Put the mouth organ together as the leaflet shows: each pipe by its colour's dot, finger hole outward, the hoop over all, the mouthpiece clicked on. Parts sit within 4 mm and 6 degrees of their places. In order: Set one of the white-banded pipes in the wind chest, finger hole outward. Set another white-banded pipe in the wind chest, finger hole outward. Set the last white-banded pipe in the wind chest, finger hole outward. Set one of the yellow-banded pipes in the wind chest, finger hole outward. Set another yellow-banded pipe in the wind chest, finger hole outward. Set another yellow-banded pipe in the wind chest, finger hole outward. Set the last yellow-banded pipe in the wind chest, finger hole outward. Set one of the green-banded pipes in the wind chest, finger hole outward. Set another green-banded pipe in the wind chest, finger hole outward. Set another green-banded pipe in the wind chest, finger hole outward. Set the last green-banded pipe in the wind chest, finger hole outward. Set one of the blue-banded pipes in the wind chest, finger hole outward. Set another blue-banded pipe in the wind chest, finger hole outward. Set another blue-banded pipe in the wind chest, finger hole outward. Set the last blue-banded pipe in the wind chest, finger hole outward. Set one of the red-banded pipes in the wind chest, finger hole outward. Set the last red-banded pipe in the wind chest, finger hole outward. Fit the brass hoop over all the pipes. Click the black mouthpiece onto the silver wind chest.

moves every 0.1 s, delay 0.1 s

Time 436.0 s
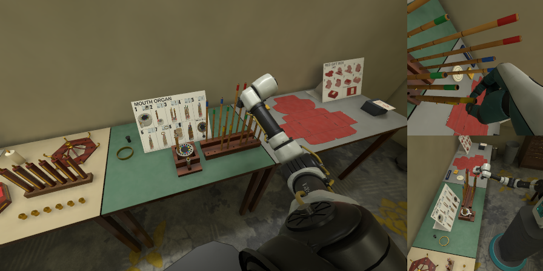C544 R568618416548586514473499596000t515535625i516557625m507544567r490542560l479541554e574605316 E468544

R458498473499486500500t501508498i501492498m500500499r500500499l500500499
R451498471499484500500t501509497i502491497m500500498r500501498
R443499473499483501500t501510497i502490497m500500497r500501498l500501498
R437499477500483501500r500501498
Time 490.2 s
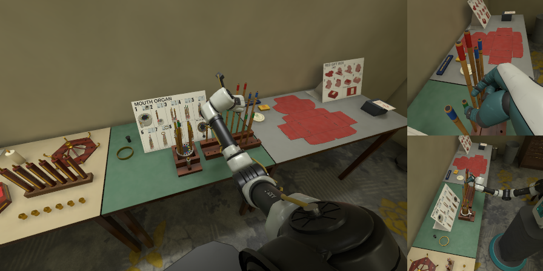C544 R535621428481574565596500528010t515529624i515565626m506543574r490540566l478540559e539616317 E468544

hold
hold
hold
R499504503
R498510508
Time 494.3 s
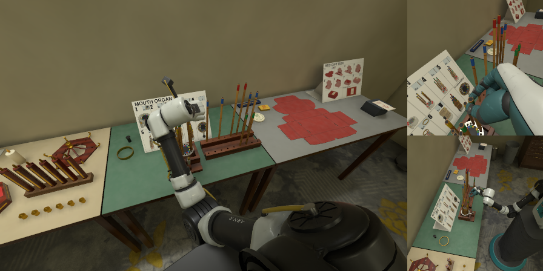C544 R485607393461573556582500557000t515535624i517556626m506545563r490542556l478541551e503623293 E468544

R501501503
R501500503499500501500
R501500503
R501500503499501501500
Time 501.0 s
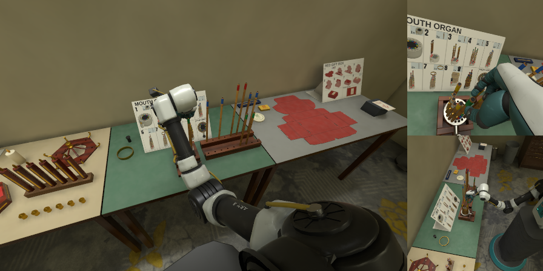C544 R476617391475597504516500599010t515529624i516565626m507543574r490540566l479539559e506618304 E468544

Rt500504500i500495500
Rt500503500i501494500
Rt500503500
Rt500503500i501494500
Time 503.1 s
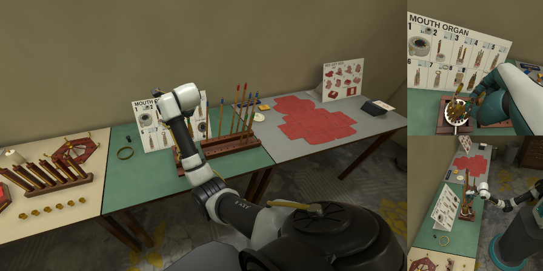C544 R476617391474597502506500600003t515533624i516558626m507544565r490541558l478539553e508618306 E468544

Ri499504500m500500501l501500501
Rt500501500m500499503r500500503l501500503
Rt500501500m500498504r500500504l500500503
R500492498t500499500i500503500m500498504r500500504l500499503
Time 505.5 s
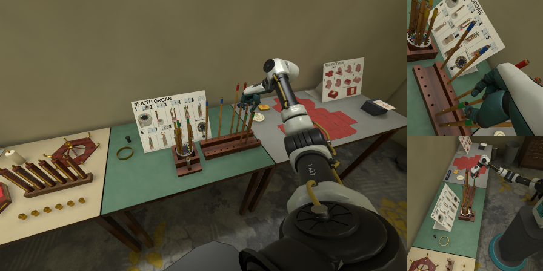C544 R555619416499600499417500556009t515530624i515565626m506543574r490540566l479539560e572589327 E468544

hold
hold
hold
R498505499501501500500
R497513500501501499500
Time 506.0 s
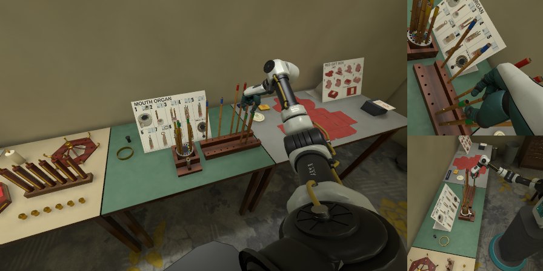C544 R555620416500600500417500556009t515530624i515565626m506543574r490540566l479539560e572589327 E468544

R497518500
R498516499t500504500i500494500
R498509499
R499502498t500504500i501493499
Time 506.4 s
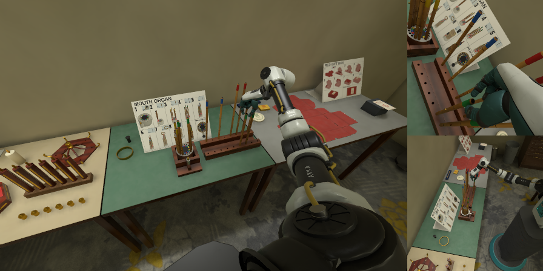C544 R554626417500600500417500556005t515533624i515560626m506543574r490540566l479539560e571591327 E468544

Rt500503500i501494499
Rt500503500i501495500
Rt500502499i500498499
Rt501506498i501494498m500500498r500501498l500500498
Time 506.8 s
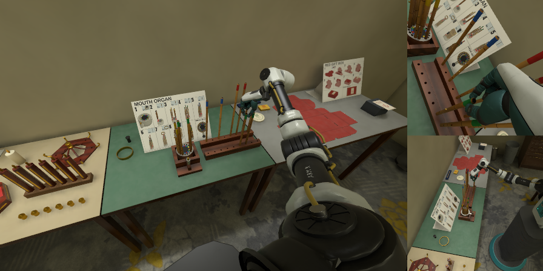C544 R554626417500600500417500556002t515534624i516557626m506544574r490540566l479539560e571591327 E468544

Rt501509497i501492497m500500497r500500497l501500497
R500496498m500500497r500500497
R500485498t500509497i501492497m500500497r500500497l501501497
R499472498t500509498m500500497r500500497
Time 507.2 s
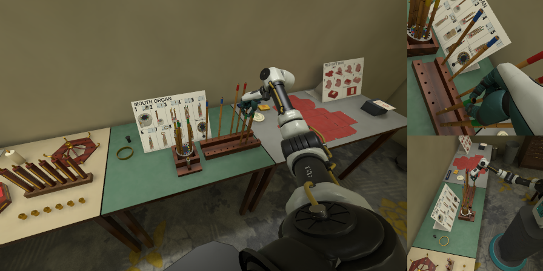C544 R554625417500600500417500556000t515535624i516556625m506544571r491540562l479539556e571591327 E468544

R498461498500501500500m500500497r500500497l500500498
R496458497500503500500m500500497r500500497l500500498
R490462497500507500500
R483470497500511500500t501508497m500500497r499501497l500501498
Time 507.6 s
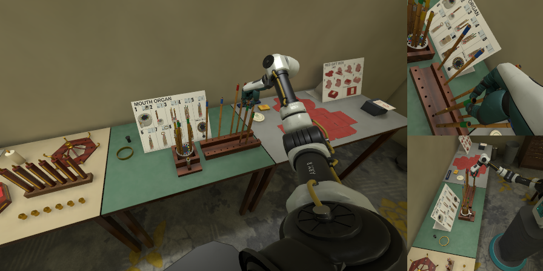C544 R553611417500600500420500560000t515535624i516556625m507544567r491540559l479540553e571587328 E468544

R477479497500514500500
R474487497500517500500m500500497l500501498
R468493497500522500500
R462497497500526500500m500501498r500502499l500501499
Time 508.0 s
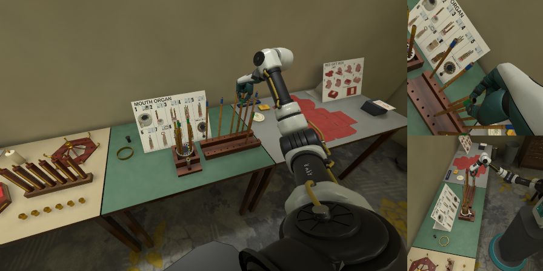C544 R543605416501600500436500577000t515535624i516556625m507544564r490541557l478541551e568592328 E468544

R457498497500529500500
R455498497500530500500
R455498497500531500500
R454498497500531500500
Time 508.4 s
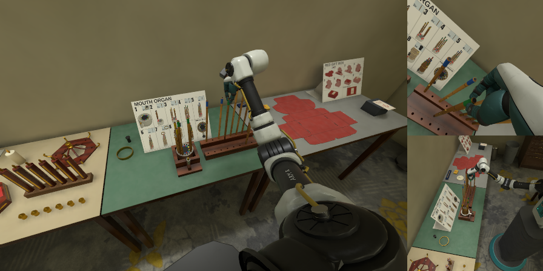C544 R526605415500600500471500596001t515535624i516556625m507545563r490543556l478542551e549601328 E468544

R455499496500531499500
R455498496500531499500
R455498496500531499500
R455498497500531499500
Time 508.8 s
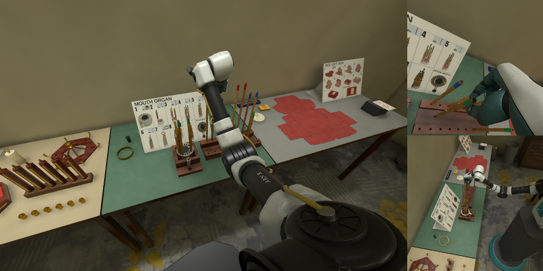C544 R509605414500600500514500599001t515535624i516556625m507545563r490543556l478542551e523602327 E468544

R455499499500531499500
R457498501500531499500
R458498498500531499500
R459498493500529499500
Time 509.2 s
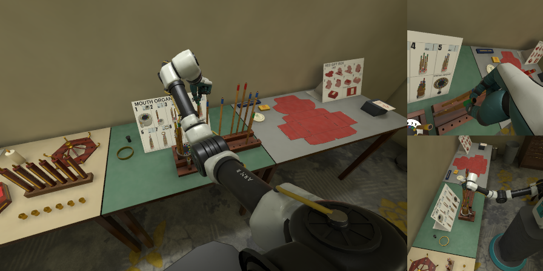C544 R492605415500600499553501585001t515535624i516556625m507545563r490543556l478542551e503591325 E468544

R461498491500525499500
R464498493501520500500
R471498493501516500500
R477499491500514500500
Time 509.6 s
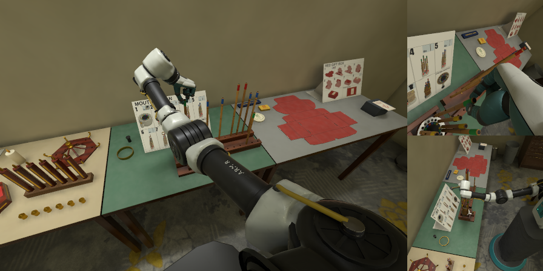C544 R478605412501600500576500565001t515535624i516556625m507545563r490543556l478542551e492577325 E468544

R482500489500510500500
R485502489500505500500
R491502492
hold
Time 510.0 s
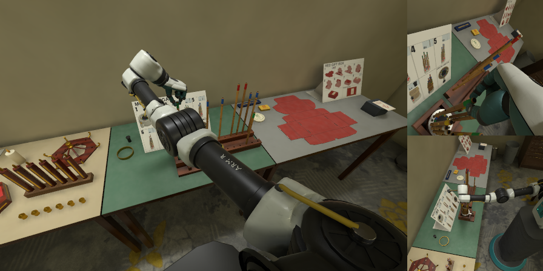C544 R472606409501600499581500558001t515535624i516556625m507545563r490543556l478542551e489570324 E468544

R500498497
hold
hold
Rt502508498
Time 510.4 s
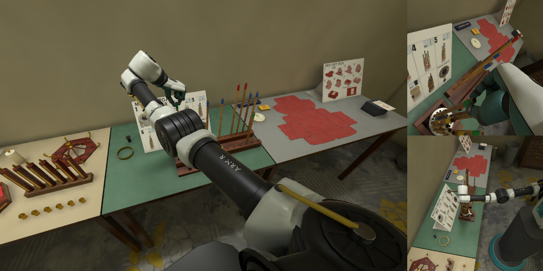C544 R472606409501600499581500558001t515535624i516556625m507545563r490543556l478542551e488571324 E468544

R499499497
R498499496501501500500
R498500494
R498500494
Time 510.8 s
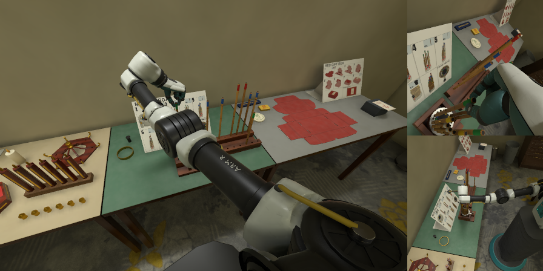C544 R472606408501600500582499557001t516535624i516556625m507545563r490543556l478542551e488572323 E468544

R498501494500500499500
R498501494
R498501494501501499500
R498500494501501499500
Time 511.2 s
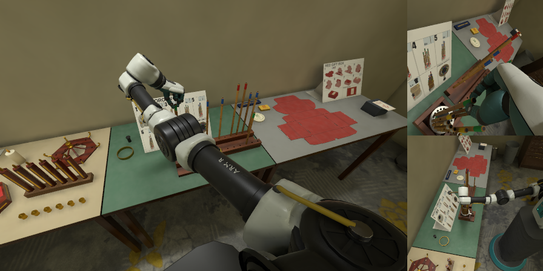C544 R471608407502600500582498557001t516535624i516556625m507545563r490543556l478542551e488574322 E468544

R498499495
R499499496
hold
hold
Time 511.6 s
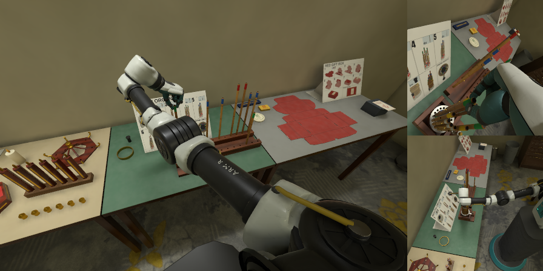C544 R471608406502600501582498557001t516535624i516556625m507545563r490543556l478542551e487575322 E468544

hold
R499499498
R499500498
R499500497
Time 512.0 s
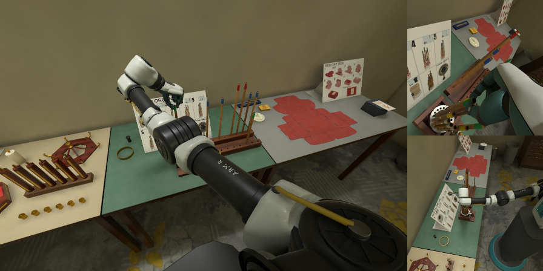C544 R470608406502600501582498557001t516535624i516556625m507545563r490543556l478542551e487575321 E468544

R499500497
R499500498
R499500498
hold
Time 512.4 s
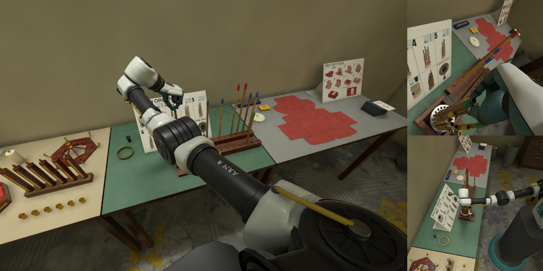C544 R470609406502600501582498557001t516535624i516556625m507545563r490543556l478542551e487575321 E468544

R500499498
hold
hold
hold
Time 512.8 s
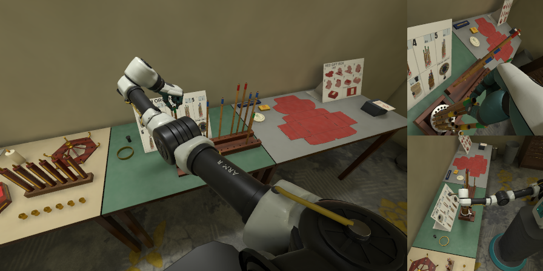C544 R470609406502600501582498557001t516535624i516556625m507545563r490543556l478542551e487575321 E468544

R501506498500499500500
R502514498500497500500
R502519498500497500500
R502516498500497501500
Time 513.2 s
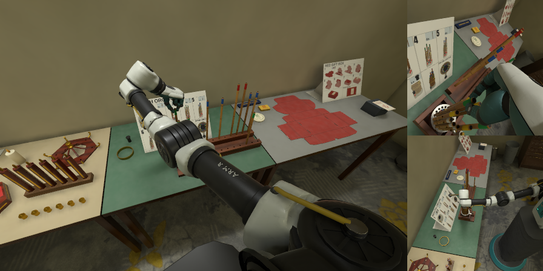C544 R471614406502600501581498559001t516535624i516556625m507545563r490543556l478542551e488579321 E468544

R501509498
R501504498
hold
hold
Rt500504499i501496499
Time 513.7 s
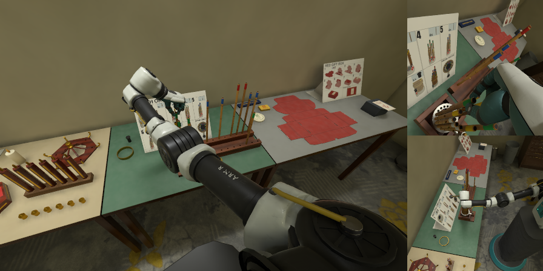C544 R471617406501600500580499560002t516534624i516557626m507545563r490543556l478542551e488582320 E468544

Rt500499500i500499500
Rt500498500i500502500
Rt500497500i499503500
hold
Ri499504500m500500501r500500501l500500501
Rm500498504r500500503l500498504
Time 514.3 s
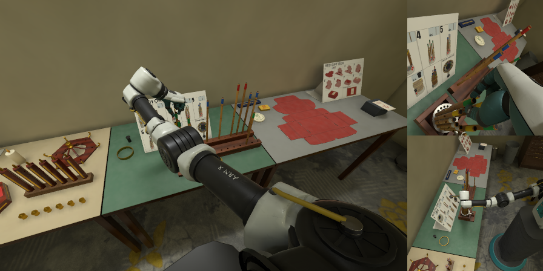C544 R471617406501600500580499560006t516531624i516560625m507545563r490543556l478542551e489582320 E468544

Rm500499504r500499504l500499503
R500491498t500498500i500503500m500499507r500498506l501498505
R500479498m500500505r500498505l501500503
R512473500501499500500m500500503r500501503l500500503
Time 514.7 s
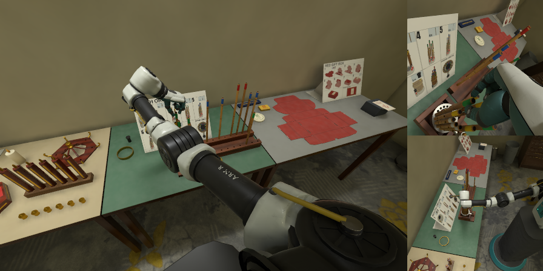C544 R471614406501600501580499560009t516530624i515564625m507543570r490541563l478540557e488581320 E468544

R534478503m500500502r500500502l500500502
R556490505500499500500m499500502r500500502
R567498507t499500500m499500502
R571502508500499500500m500500502r500499501l501500501
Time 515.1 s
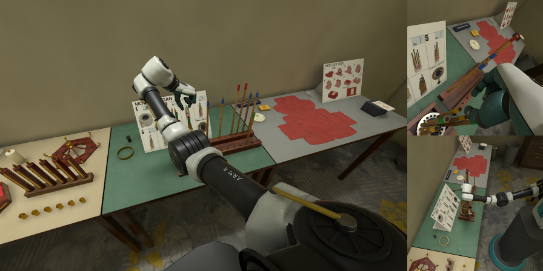C544 R489609409501600501579499561009t515529624i516564625m506543572r490541565l478540558e498590323 E468544

R570504508500498500500
R570504507
R570504507500498500500
R571503507
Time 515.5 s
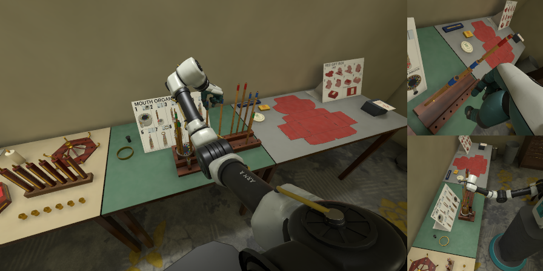C544 R516612412500600501578499563010t515529624i516564625m507543574r490540566l479540559e516600326 E468544

R571503508500499500500
R571504508500499500500
R569504508
R566503507500499500500
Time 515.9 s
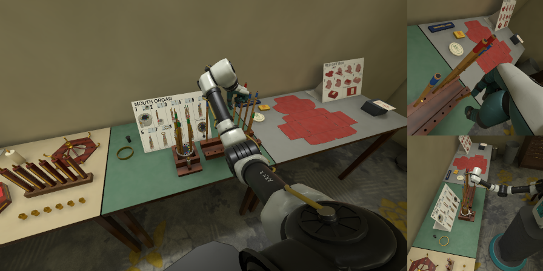C544 R544614416500600501577499564010t515529624i516564625m507543574r490540566l479540559e537602328 E468544

R558502506500499500500
R544505504
R528511501500499500500
R513511500
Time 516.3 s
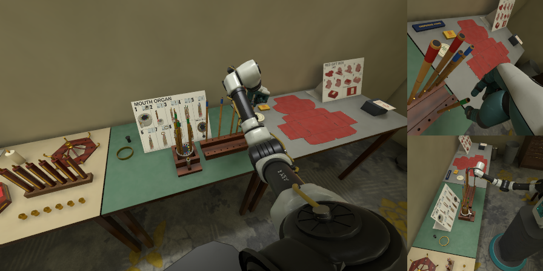C544 R562617419500600500576500565010t515529624i516564625m507543574r490540566l479540559e551601328 E468544

R504505499
hold
hold
R500498498
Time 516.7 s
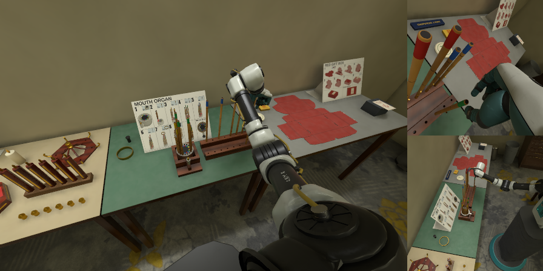C544 R564619419500600500575500566010t515529624i516564625m507543574r490540566l479540559e552601327 E468544

R500500498
R501506499
R502513500
R501517500
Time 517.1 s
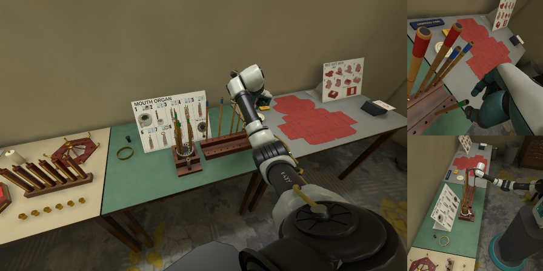C544 R564622419500600500575500566010t515529624i516564625m507543574r490540566l479540559e552602327 E468544

R500516499t500504500i500495500
R499509498
R500503498t500504500i500495500
Rt500503500i500495500
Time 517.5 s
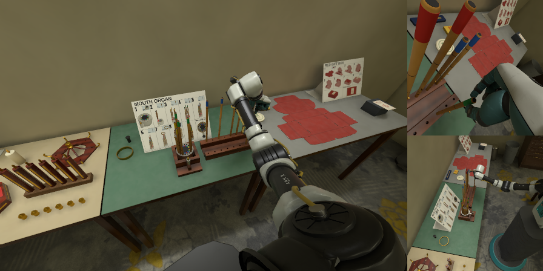C544 R564627419500600500575500566003t515533624i516560626m507543574r490540566l479540559e552604326 E468544

Rt500503500i501495500
Rt500504500i501494500
Rt501503499i501496498
Rt501507497i501492496m500500498r500501498l500500498
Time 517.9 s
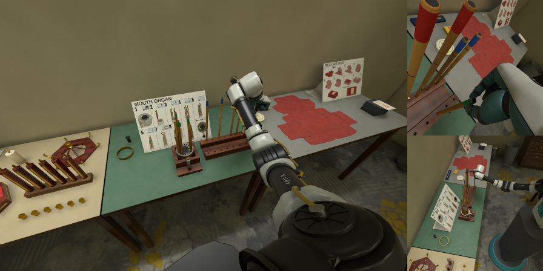C544 R564627419500600500575500566001t515534625i516556626m507543574r490540566l479540559e553604326 E468544

Rt501509497i501492496m500500497r500500497
R499498498500494500500t501510497i501492497m500500497r500500497l501500497
R499498498500487500500m500500497r500500497
R500497498501479500500m500500497r500500497l501500498
